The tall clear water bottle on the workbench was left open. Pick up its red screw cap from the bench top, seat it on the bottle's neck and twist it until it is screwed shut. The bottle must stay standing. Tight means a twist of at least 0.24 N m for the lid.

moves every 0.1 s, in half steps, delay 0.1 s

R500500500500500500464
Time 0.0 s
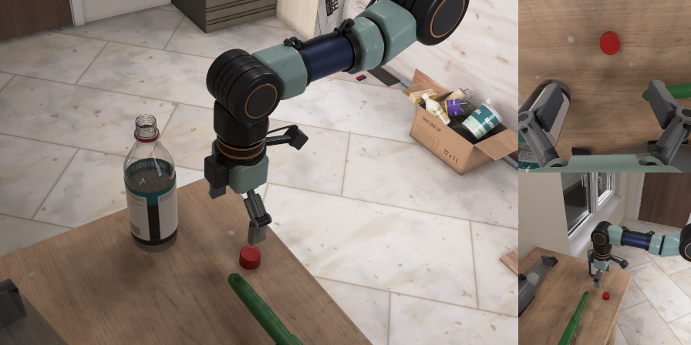C542 R503661400500600500555500417096e564593445

R506504502500490500500
R516512504500472500500
R526522505500456500500
R528532505500446500500
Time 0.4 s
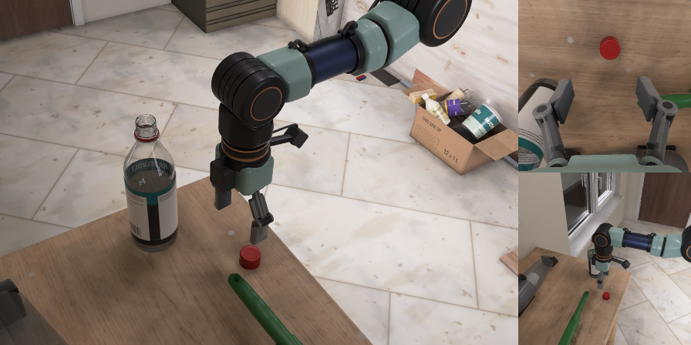C542 R505662401500600500567500425067e566594445

R522532505500448500500
R512526504500460500500
R506516502500476500500
hold
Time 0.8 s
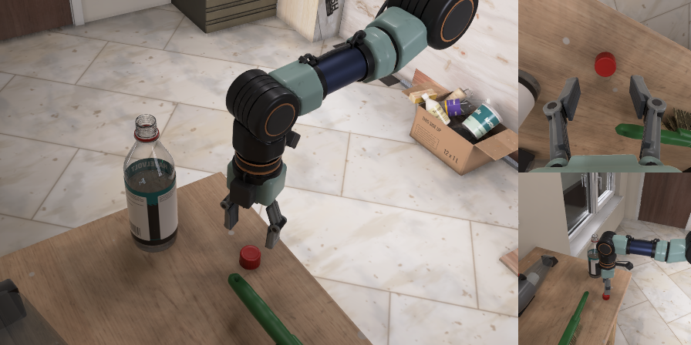C542 R509669402500600500588500452060e569595447

hold
hold
R500524500
R500550500
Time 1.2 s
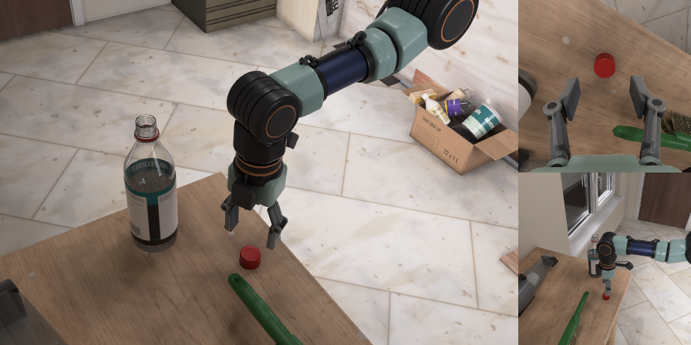C542 R509670402500600500589500454060e569596447

R500554500
R500550500
R500536500
R502524500
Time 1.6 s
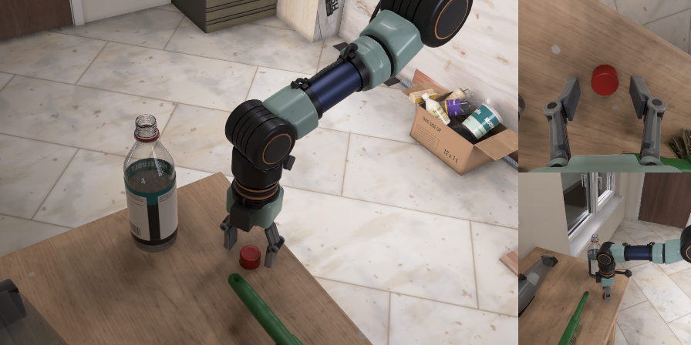C542 R509681402501600500589500454060e566593444

R500512500
hold
hold
R502500500500500500460
R500500500500500500460
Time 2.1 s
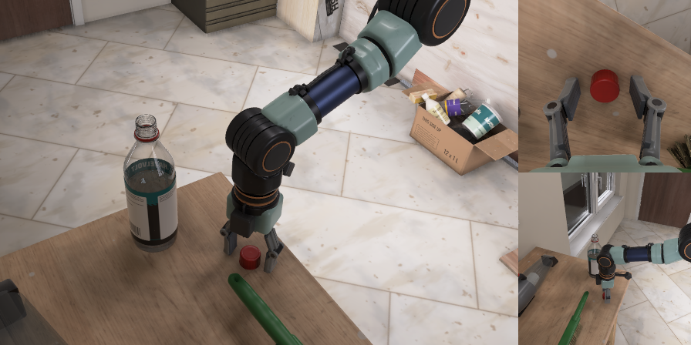C542 R509683402500600500589500454060e564592443

R500500500500500500460
R500500500500500500460
R500500500500500500460
R500500500500500500490
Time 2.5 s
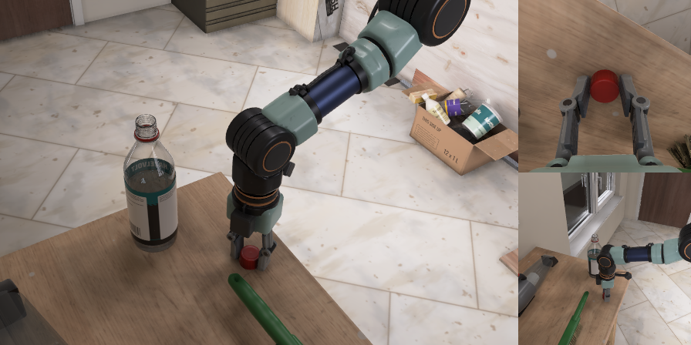C542 R509683402500600500589500453034e564592443

R500500500500500500490
R500500500500500500490
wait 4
R500484500500488500500
R500464500500472500500
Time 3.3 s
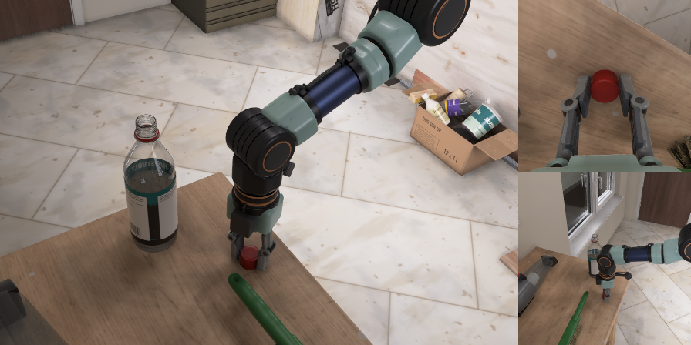C542 R509683402500600500589500454033e564592443

R498444502500458500500
R494430502500446500500
R490422502500440502500
R490422502500440502500
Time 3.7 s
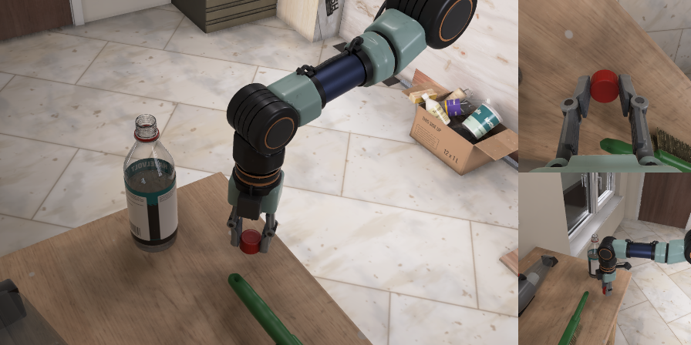C542 R509672402499600500598500482033e568595447

R486422504500440502500
R482424507500440504500
R478422509500440506500
R478426509500440506500
